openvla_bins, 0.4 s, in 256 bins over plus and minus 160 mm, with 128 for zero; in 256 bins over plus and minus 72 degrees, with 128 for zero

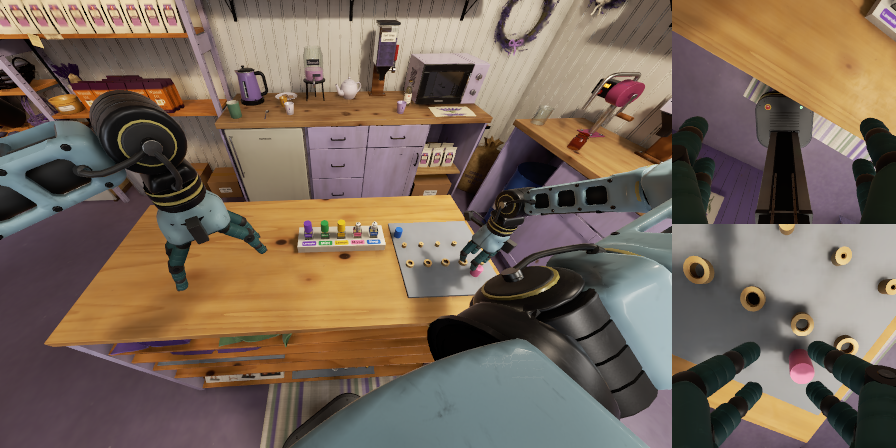R 412 103 668, -1 68 73, 86 -37 35, 35, tips 18 -26 131, 19 26 131, -19 26 131, -19 -26 131. L -200 57 390, 0 68 73, 84 -40 37, 112, tips 19 66 131, 19 -66 131, -19 -66 131, -19 66 131. Head -33 47. Camera 637, 0 -69 -73

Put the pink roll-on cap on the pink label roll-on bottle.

137 133 129 127 126 126 80 128 128 128 128 128 128 128 128 128 128 128 128 128 128 128 128 128 128 255 128 128 128 128 128 128 128 128 128 128 128 128 128 128
